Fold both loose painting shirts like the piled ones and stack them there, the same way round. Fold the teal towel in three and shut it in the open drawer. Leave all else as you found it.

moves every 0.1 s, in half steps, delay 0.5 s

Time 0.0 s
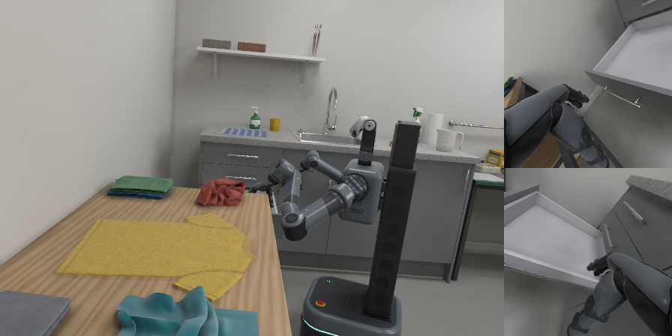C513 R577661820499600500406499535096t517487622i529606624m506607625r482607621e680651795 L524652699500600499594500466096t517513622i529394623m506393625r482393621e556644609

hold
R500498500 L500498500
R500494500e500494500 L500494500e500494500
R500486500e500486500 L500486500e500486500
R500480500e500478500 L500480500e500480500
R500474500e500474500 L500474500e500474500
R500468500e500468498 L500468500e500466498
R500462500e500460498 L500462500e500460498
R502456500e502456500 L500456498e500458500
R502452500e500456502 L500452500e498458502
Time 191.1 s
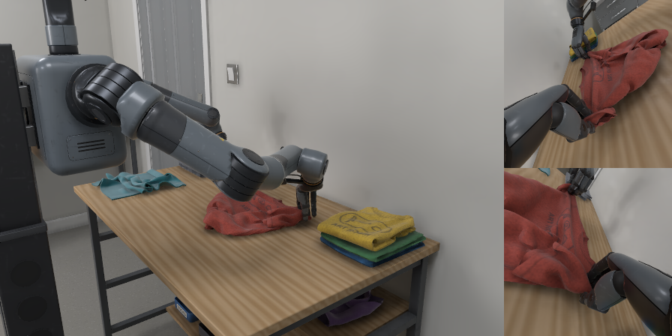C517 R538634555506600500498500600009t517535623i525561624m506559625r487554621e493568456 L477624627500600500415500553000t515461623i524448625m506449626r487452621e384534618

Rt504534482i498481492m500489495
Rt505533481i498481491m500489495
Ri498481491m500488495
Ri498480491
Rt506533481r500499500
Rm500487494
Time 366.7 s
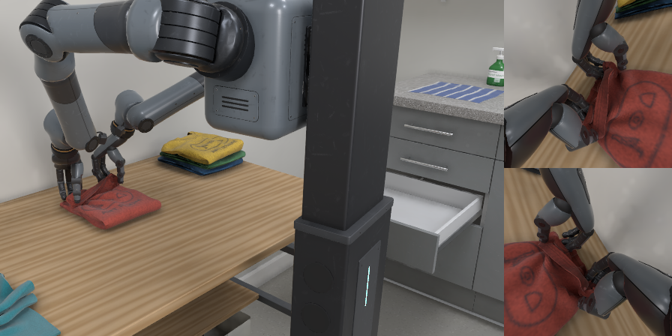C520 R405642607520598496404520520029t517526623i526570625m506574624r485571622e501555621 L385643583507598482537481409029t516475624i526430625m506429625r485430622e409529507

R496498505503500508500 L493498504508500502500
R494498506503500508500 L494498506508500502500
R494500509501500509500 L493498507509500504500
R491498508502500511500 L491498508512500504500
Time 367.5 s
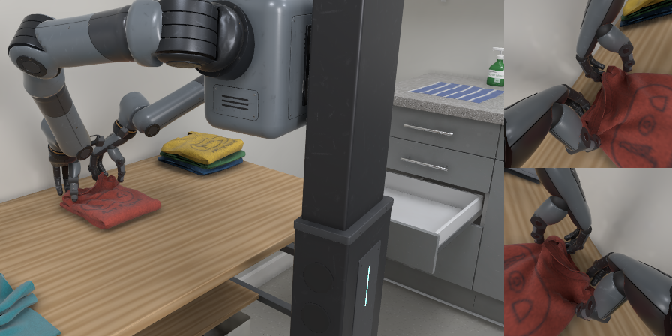C520 R402642609508600499403508521044t517516623i526577625m506578624r485577621e504557622 L382642585503600492537492408044t517484624i526423625m506423625r485423621e406535499

R496492505500500504500 L495492503
R495486503 L498486504
R495480503 L498480504
R499478503 L498480501
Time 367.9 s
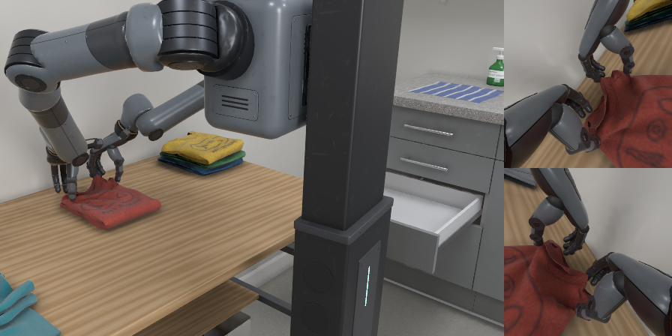C520 R400641611500600500402500521044t517516623i526577625m506578624r485577621e506559622 L380641587500600500538500407044t517484624i526423625m506423625r485423621e406541494

R501486502 L498486501
R500494500 L500494500
hold
hold
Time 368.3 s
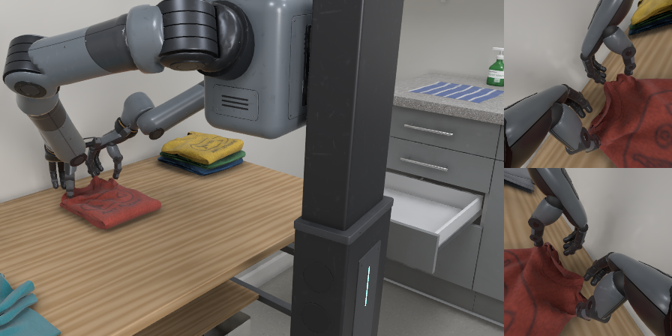C520 R398639612497600501402497521044t517516623i526577625m506578624r485577621e507559622 L379639588498600503538503408044t517484624i526423625m506423625r485423621e405543491

hold
hold
hold
R500498500
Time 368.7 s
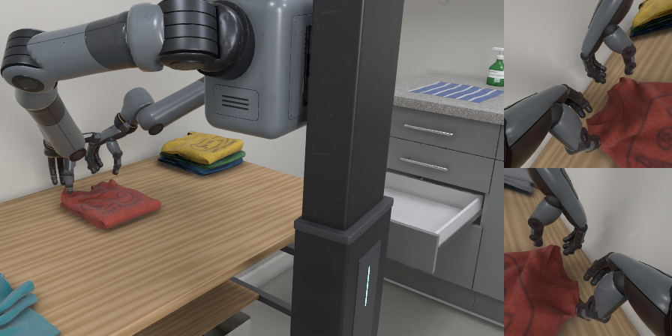C520 R398636612497600501402497521044t517516623i526577625m506578624r485577621e507558623 L379637588498600503538503408044t517484624i526423625m506423625r485423621e405540491

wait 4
L500498500
R501498497e500502504 Le498500497
Re503504508 Le495502496
Re503508508 Le495502496
Re503510508 Le495500496
Re504514510 Le495500496
Re505516511 Le495502496
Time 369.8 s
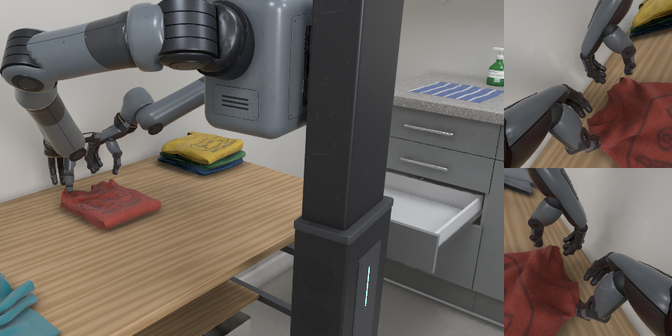C520 R398636612497600501402497521044t517516623i526577625m506578624r485577621e507558623 L379636588499600503538503408044t517484624i526423625m506423625r485423621e405540491

Re505516511 Le494502494
Re505516511 Le497502495
Re505518508 Le497502495
Re505518508 Le498502497
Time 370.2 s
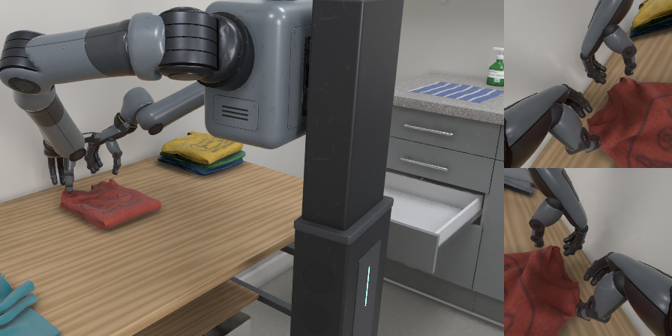C520 R398636612497600501402497521044t517516623i526577625m506578624r485577621e508559625 L379636588498600503538503408044t517484624i526423625m506423625r485423621e404541490

Re504518510 Le500502496
Re504520510 Le501504497
R502498499e504518507 Le501502497
R502500499e503516505 Le502502499
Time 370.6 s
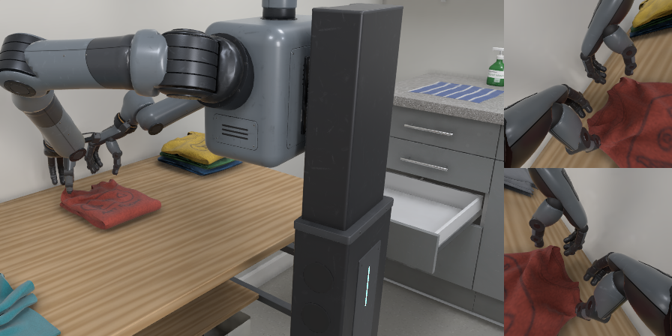C520 R398636612497600501402497521044t517516623i526577625m506578624r485577621e509563627 L379636588498600503538503408044t517484624i526423625m506423625r485423621e403542489

Re502514506 L502500499e502502499
Re500514504 L501502497e503504498
Re502512503 Le502502499
R500500500e501508502 Le503502501
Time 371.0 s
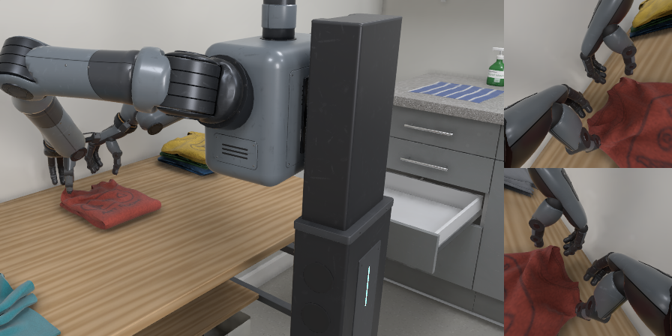C520 R398636612497600501402497521044t517516623i526577625m506578624r485577621e509567629 L379636588498600503538504408044t517484624i526423625m506423625r485423621e403543488

L500502500
hold
hold
hold
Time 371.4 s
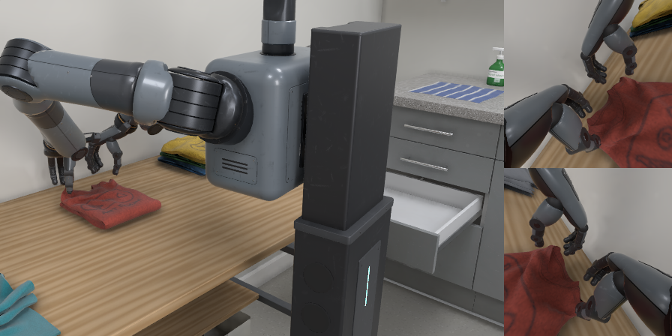C520 R398636612497600501402497521044t517516623i526577625m506578624r485577621e510571630 L379636588499600503538504408044t517484624i526423625m506423625r485423621e403544488

R500504500501500497500t500497500i500503500m500503500r500503500 L499502503497502499500t500503500i500497500m500497500r500497500
R500508500500500496500t500493500i501507500m500506500r499507500 L497504507t500507500i501493500m500493500r499492500
R499510498498500494500 L494508509494500499500r499493500
R499512498498500494500 L494514506492500498500
R499516498497500492500 L495514508493500497500
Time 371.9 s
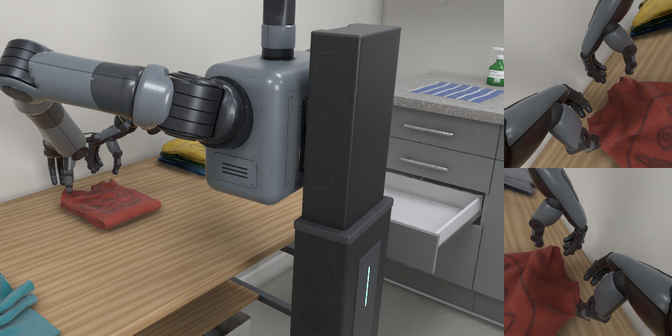C520 R398636612497600501402497521044t517516623i526577625m506578624r485577621e510572631 L379636588499600503538503408044t517484624i526423625m506423625r485423621e403544488

R500522500497500492500 L498518504493500497500
R500526500498500494500 L498522501493500497500e502516515
R500530500498498494500 L500526500493500497500
R499532498498500494500 L502530499494500499500
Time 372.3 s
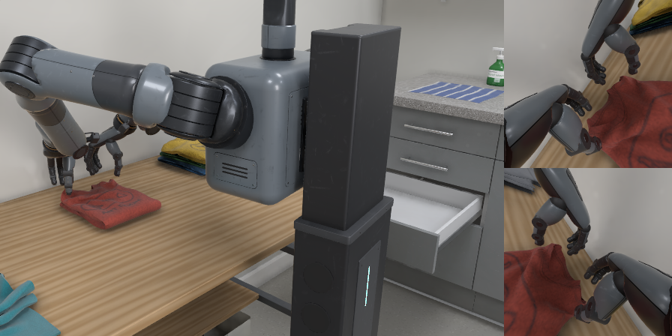C520 R398637612500600500402500521055t517511623i527583625m506583624r484583621e509572630 L378638589499600501538501407056t517489624i527417625m506417625r484417621e404543491

R500530500500500496500 L500530500494500499500
R500530500500500496500 L500530500494500499500
R500526500 L501526502
R500516500501500497500 L500516500
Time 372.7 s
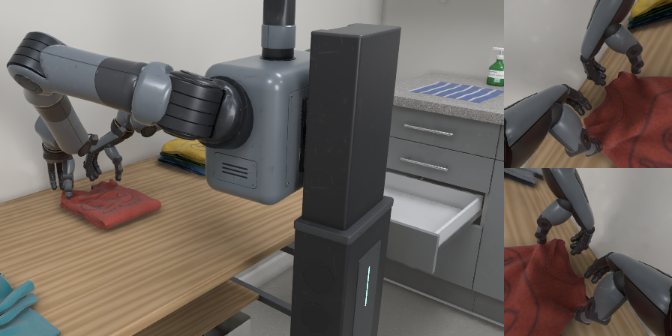C520 R398642611505600499402505520057t517510623i527584625m506583624r484584621e506573629 L377641590502600495537495407058t517490624i527416625m506416625r484416621e406543497

L501514497497500499500
hold
R500512500499500498500
Rt500504500i500497500m500498500r500497500 Lt500495500i500503500m500502500r500503500
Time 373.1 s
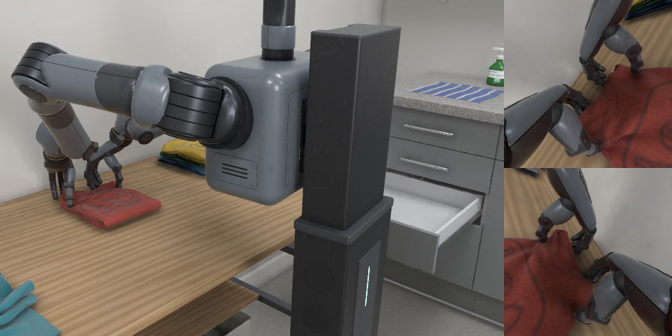C520 R398649611509600498402509520058t517510623i527584625m506583624r484584621e504576627 L377648590504600491537490408058t517490624i527416625m506416625r484416621e406548500

Rt500507500i500495500m500495500r500495500 Lt500493500i500505500m500505500r500505500
hold
R503510501t500505500i499495500m500495500r500495500 Lt500495500i499505500m500505500r500505500
R503510501t500504500i500495500m500496500r500495500 Lt500496500m500505500r500505500
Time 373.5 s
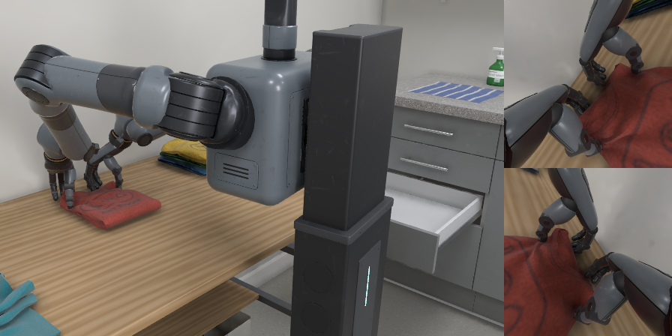C520 R398649611509600499402509520057t517509623i527583624m506583624r484584621e503576626 L377648590503600492537491408057t517491624i527417624m506417624r484416621e407549501

Rt500504500m500496500r500495500 Lt500496500r500505500
Rt500504500i500495500m500496500r500495500 Lt500496500i499505500m500504500r500506500
Rt500504500m500496500r500495500 Lt500496500m500504500r501506500
Rt500504500i500496500m500496500r500495500 Lt500495500m500504500r501506500
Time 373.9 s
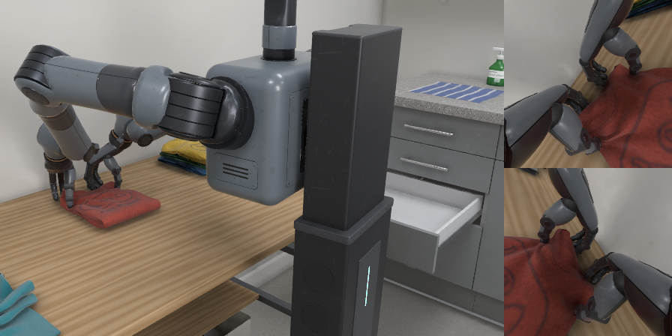C520 R398649611509600498402509520050t517514623i527581624m506579624r484580621e504576627 L377648590503600492537491408050t517487624i527418624m506421624r484420621e407549501

Rt500504500i500496500m500496500r500495500 Li500500501m500504500r501506500
Rt500504500m500496500r500495500 Lt500495500m500504500r501506500
Rt501505500i500496500m500496500r500495500 Lt500495500m500504500r501506500
Rm500496500r500495500 Lt500494500m500504501r501506500
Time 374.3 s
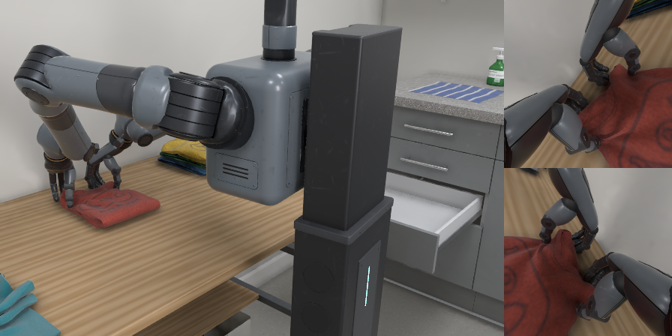C520 R398649611509600498402509520042t516517623i526577624m506574624r485574621e504576627 L377648590503600492537491408045t517484624i527419624m506426624r485426621e407549501

Rt501505500i500497500m500496500r500495500 Lt500494500m500504501r501506500
Rt500505500i500497501m500496501r500495500 Lt501494500m500505500r501506499
Rt500506500i500497501m500496501r500495500 Lt501493499m500506499r501506499
Rt500506500i500496500m500495500r500495500 Lt500493499m500506499r501506500
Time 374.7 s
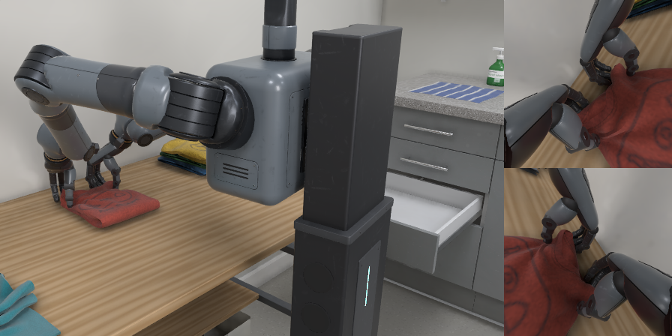C520 R398649611509600498402509520035t516520624i526574624m506569624r486567621e503576626 L377648590503600492537491408039t516481624i527420625m506431624r486434621e407549501

Rt500506500i499494500m500493500r500495500 Lm500506500
Rt500507500i499494500m500493500r500495500 Lt500495500m500505500r500505500
Rt500508499i499494500m500493499r500495500 Lt501495500m500505500r500505500
Rt500503499i499494500m500493499r500495500 Lt501494500m500506500
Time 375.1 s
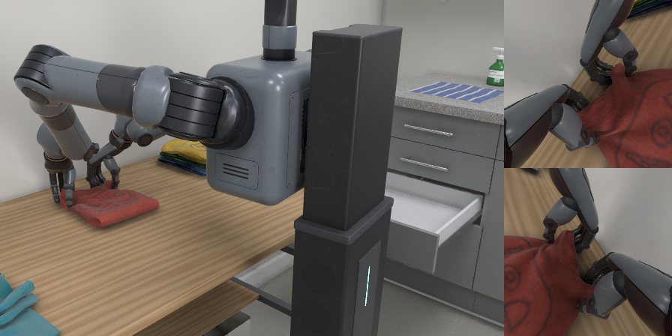C520 R398649611509600498403509520028t517523624i526571624m506565624r486562621e503576626 L377648590503600492537491408034t516478624i527419625m506435625r486441621e407549501

Ri499493500m500493499r500494500 Lt500497499m500506499
Ri499493499m500493499 Lm500507499
Ri499492499m500493499 Lt500495499m500503499r500496500
Ri499493499 Lt502480495i499509499m500505497r499487500
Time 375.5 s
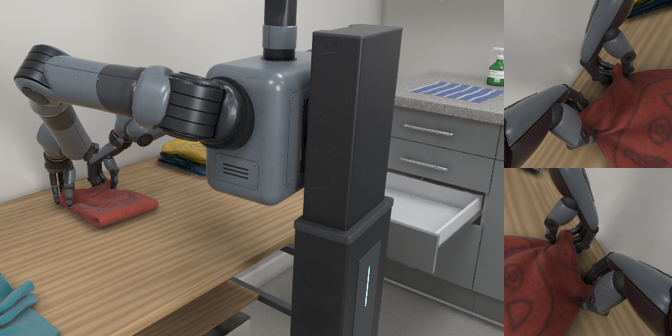C520 R398649611509600498403510520018t516528624i525566625m506558626r487555621e503576626 L377648590503600492537491408026t516473624i527419625m506442625r487448621e407549501

Ri499493499 Lt504465487i499518497m500509494
Ri499493499 Lt506458479i498525494m500513492r499493500
Rt501512498i500494498m500495497 Lt505464481i499518495m500515493r500500499
Rt503528491i499486494m500491495 Li499512496m500517492r500502500
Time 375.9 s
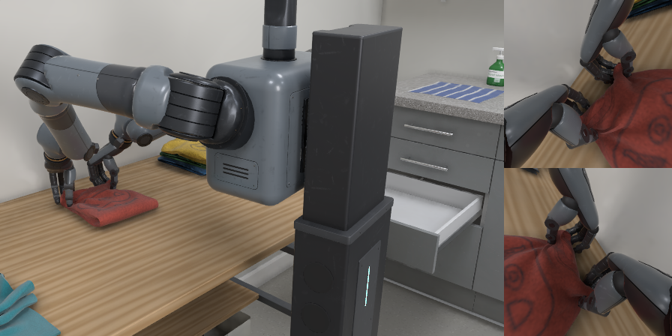C520 R398650611510600498403510520012t516528624i525559625m506553626r487548621e503576626 L377648590503600491537491408024t516473624i527419625m506447625r487452621e407549501

Rt505542482i498479489m500487492 Lm500518492r500502500
Rt506544478i498477487m500485491 Lt504468482i499513496m500519491r500502500
Ri498477488 Lr500502500
Rt507543478 Lt504467482i499514496m500520491r500502500
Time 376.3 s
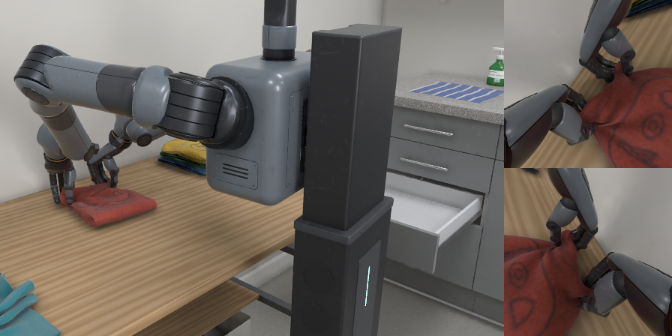C520 R398650611510600498403510520010t516526624i524554626m506550626r487547621e503576626 L377648590503600491537490408003t518459621i525434623m506446625r486440621e407549501

Ri498477488 Lt504467481
Rt507543478i498476488 Lr500501500
Lt504466480i499515495r500502500
Rt507544478 Lm500519490
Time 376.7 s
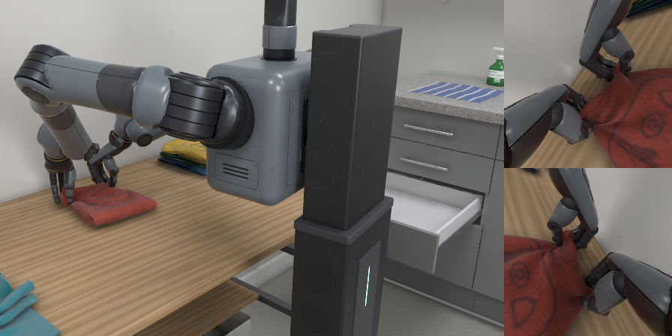C520 R398650611510600498403510520004t516531624i524551624m506550626r487547621e503576626 L377648590503600491537490408001t519458621i525434623m506446626r486443621e407549501

Ri498476487 L501512497
Lt504465480
Ri498475487
hold
hold
hold
R501506502 L500512500
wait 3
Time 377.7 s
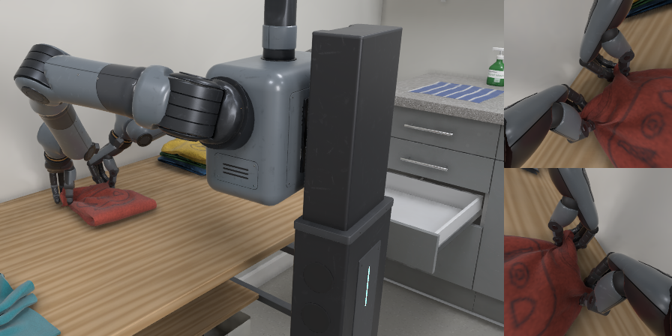C520 R398649611510600498403510520004t516531624i524551625m506551626r487547621e503576626 L378648590503600491537490408001t518458622i525435623m506446627r487446621e407548501

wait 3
R501498502500500500500 L501502497502500499500
R501488502501500502500 L502492496
R502478499500500504500 L501482497503500501500i499516495r500501500
R503468498500500504500 L502472496506500501500
R506464498502500506500e514482510 L506464494507500503500i499516494
R507464493502500506500e514482510 L507464493507500503500t504466480
R509466492502500506500e516482511 L507468493507500503500
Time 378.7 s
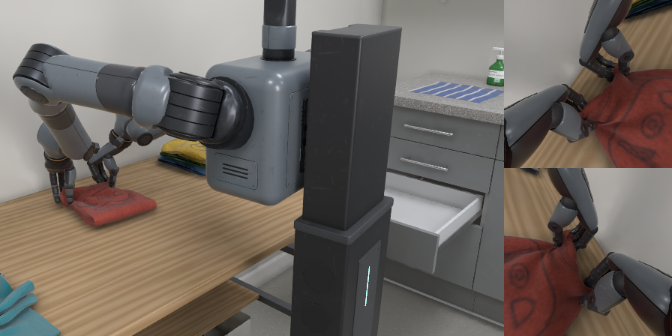C520 R398649611509600498403510520003t516531624i524551625m506551626r487547621e504576627 L378648590503600491537491408001t518457622i525434623m506445628r487446621e407548500

R507468493502498506500e518488510 L509470492507500500500
R508474495502500506500 L509474492506500501500
R510480494500500504500 L507478493506500501500
R505488497
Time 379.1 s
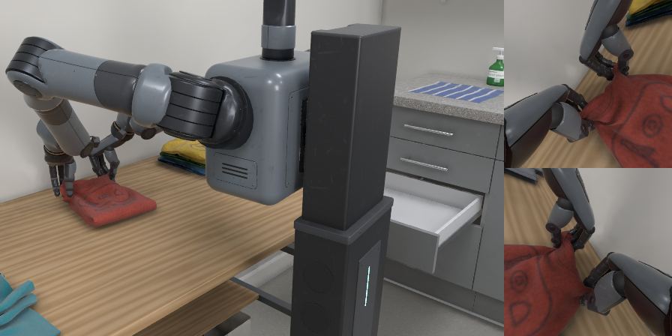C520 R399642611505600499402505520003t516531624i524551625m506551626r487547621e506574629 L379641589501600495537495407000t519457622i525434623m506445628r487447621e406545496

R501496497 L502496499
R500500500500500500500
L500500500
hold
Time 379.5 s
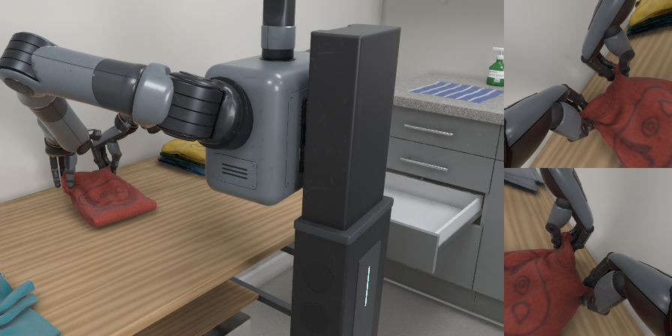C520 R401636609501600500402501520003t516531624i524551625m506551626r487547621e510571631 L380635588500600499537500407000t519456622i525434623m506445628r487447621e404542490

hold
hold
hold
R505486497501500502500 L504488495
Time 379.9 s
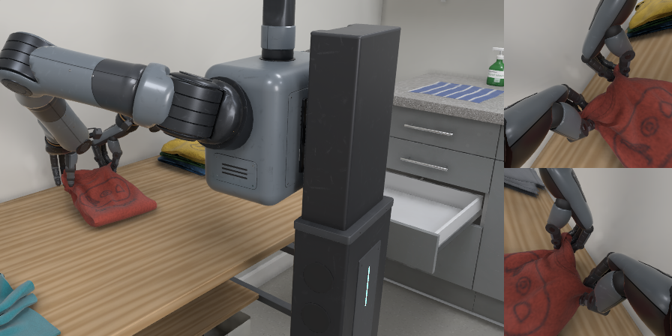C520 R401635609500600500402500520003t516531624i524551625m506551626r487547621e511571631 L380634587500600500537500407000t519456622i525434623m506445628r487447621e404541488

R511472491 L509472492501500502500
R516462488501500502500 L516460488504500502500e501474476
R518458484499500503500 L518458484
R521456482500500504500 L520456480503500501500
R525456479 L525456479503500501500
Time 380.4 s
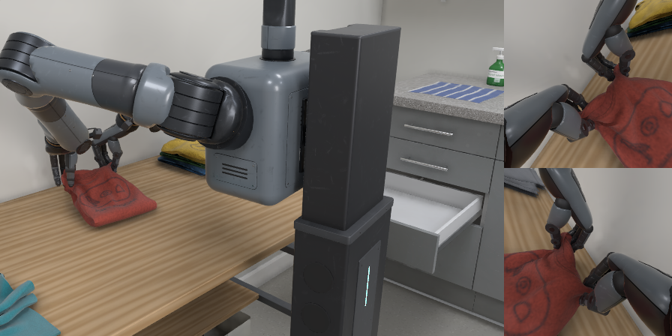C520 R401635609500600500402500520003t516531624i524551625m506551626r487547621e511571631 L380634587500600500537500407000t519456622i525434623m506445628r487447621e404541488

R527456478501500502500 L525456477503500501500
R527456476 L527458476
R529462475501500502500 L529462475
R530468476e518476505 L527466476500500500500
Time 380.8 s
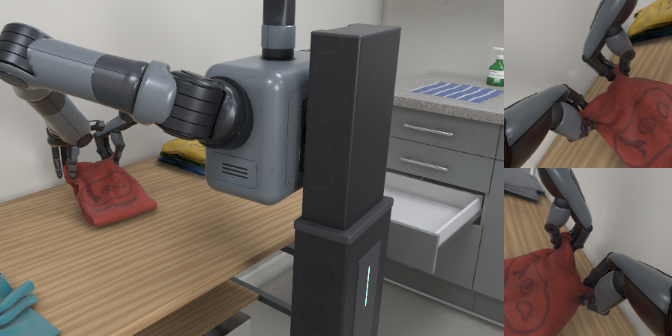C520 R404627607498600501402498521003t516531624i524552625m506551626r487547621e514568633 L383627585499600502537502407000t519456622i525434623m506445628r487447621e404537483

R527474478e515478505 L524470478
R520478483 L521478482e507484477
R512488490 L512488490500500500500e502490489
L503496498e501494497
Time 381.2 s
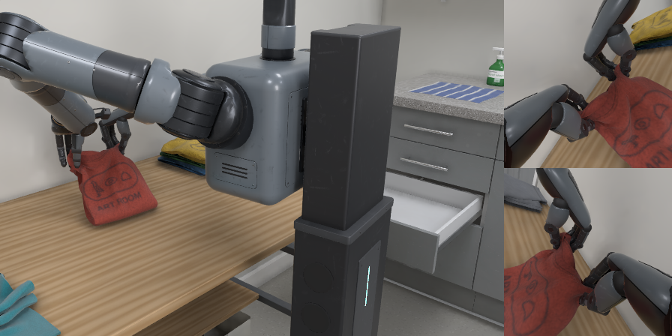C520 R409618602496600501402496520003t516532624i524552625m506551626r487547621e519564634 L389618580498600504537505407000t518456622i525434623m506445628r487447621e405532474

hold
hold
hold
hold
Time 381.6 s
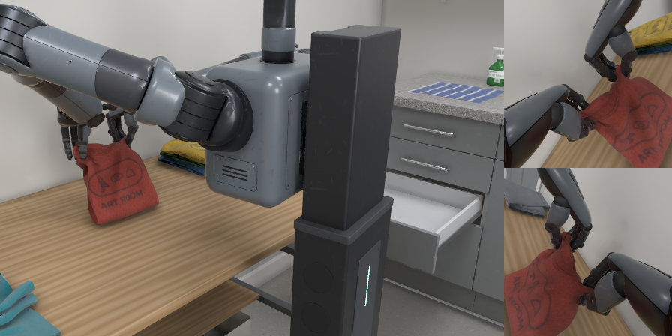C520 R415612598495600502402495521003t516532624i524552625m506551626r487547621e522560635 L394611575498600504538505407000t518456622i525434623m506445628r487447621e407528468

hold
hold
hold
hold
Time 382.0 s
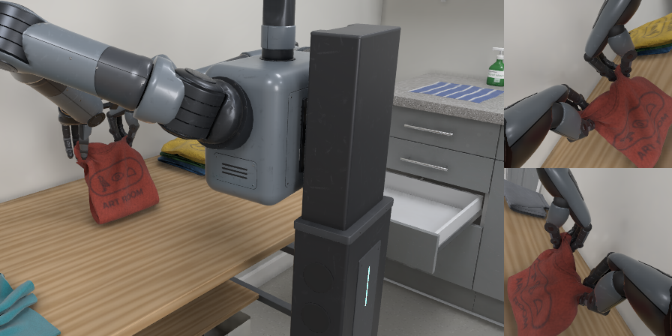C520 R416611597495600501402495521003t516532624i524552625m506551626r487547621e522559635 L395611575498600505537505407000t518456622i525434623m506445628r487447621e407527468

R500482500 L502482499
R500466500 L502466499
R501456502 L501456502
R502454503 L501454502
R499456506 L502456503
R498462508498498501500 L500462504e512476500
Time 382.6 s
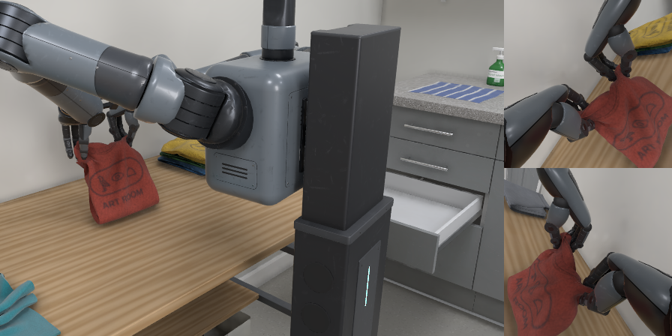C520 R416611597495600501402495520003t516532624i524552625m506551626r487547621e522559635 L395611575498600505537505407000t518456622i525434623m506445628r487447621e407527468

R498470511500492500500 L500470507500492500500e509480504
R496478512500484500500 L503478508500484500500
R494482516500480500500 L504482510500480500500
R491484520500480500500 L500484512500478500500
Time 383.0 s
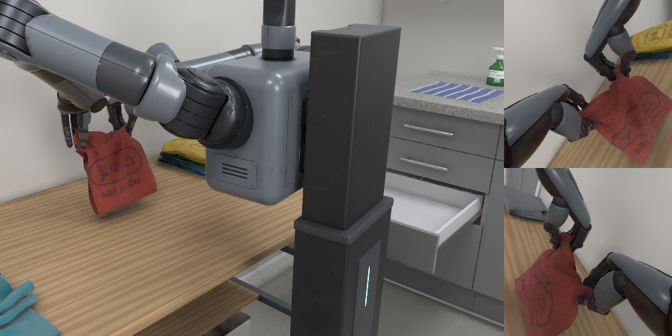C520 R415604598495600502402495521003t516532624i524552625m506551626r487547621e523555636 L395604575498600505537505407000t518456622i525434623m506445628r487447621e409523466

R488484522500480500500 L500486514500478500500
R486486526499478498500 L501486516500478500500
R485486529499478498500 L501486516501478502500
R483488530500478500500 L502490518501478502500
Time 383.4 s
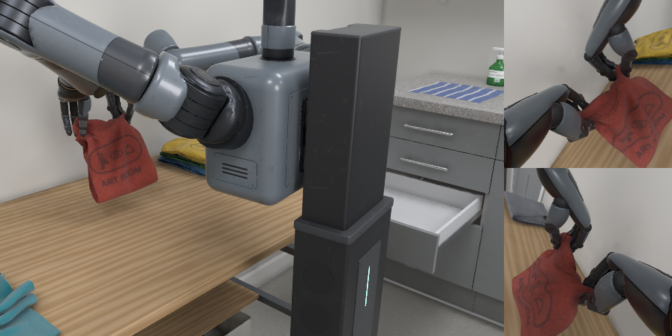C520 R415596600495600501401495515003t516532624i524552625m506551626r487547621e524552636 L395596577498600505543505410000t518456622i525434623m506445628r487447621e411519467

R482490531498480501500 L501492521500478500500
R478492533498480501500 L501492523500480500500e509488537
R478494533500480500500 L501494523500480500500
R478494533500482500500 L502494522498482501500
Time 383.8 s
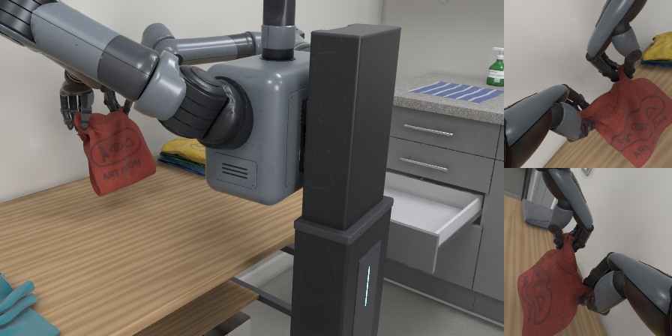C520 R412593605495600500400495499003t517532624i524552625m506551626r487547621e525551636 L395592580497600504557505418000t518456622i525434623m506445628r487447621e412518471

R479496530500484500500 L502496522498484501500
R479496527500486500500 L502498522500484500500
R480496525500486500500 L503498519501486502500
R483498522502488499500 L504500517501488502500
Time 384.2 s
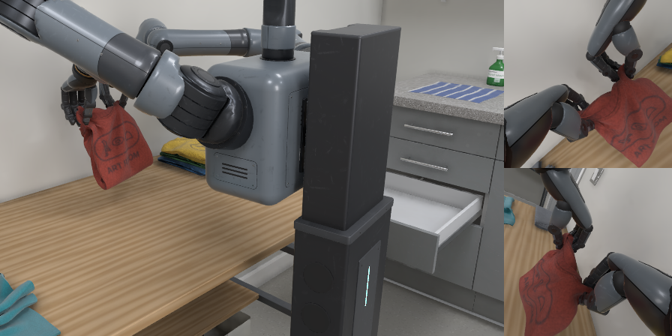C520 R408591611494600499401494484003t517532624i524552625m506551626r487547621e522551635 L395591584496600504570506428000t518456622i525435623m506445628r487447621e413516477

R491500513
R497498502500498500500 L501500502500498500500
hold
hold
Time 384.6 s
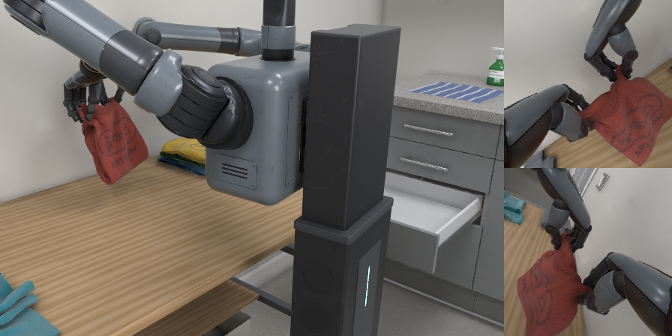C520 R403590618495600498404494472003t517532624i524552625m506551626r487547621e517552634 L396590589496600503578505438000t518456622i525435623m506445628r487447621e414515485

hold
hold
hold
hold
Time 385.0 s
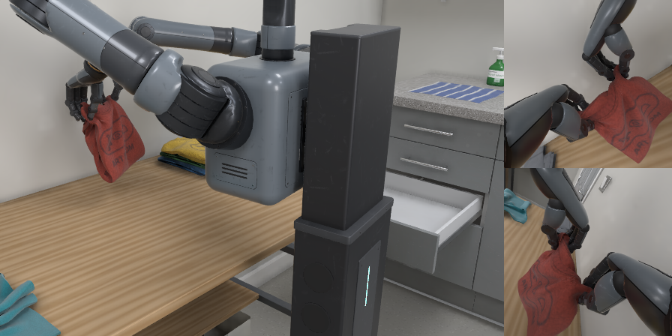C520 R400590621495600498406495467003t518532624i524552625m506551626r487547621e514552633 L396590592495600503582506443000t518456622i525435623m506445628r487447621e415515488

B501500496
B502500487
B504500473
R503500505 L502500503 B506500459
